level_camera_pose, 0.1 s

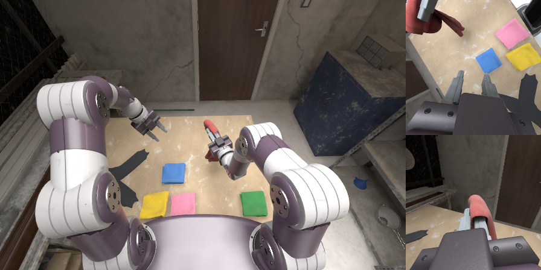R 35 623 511, -43 1 90, 89 -20 42, 10. L -184 584 462, 37 93 7, -64 31 -70, 40. Base. Head 0 52. Camera 1783, 0 79 62, 100 0 0
R509656378457501590589480542010 L454646365537593507436531430040 B500500500 E500500

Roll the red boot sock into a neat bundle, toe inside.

R509656378457503590584465541000
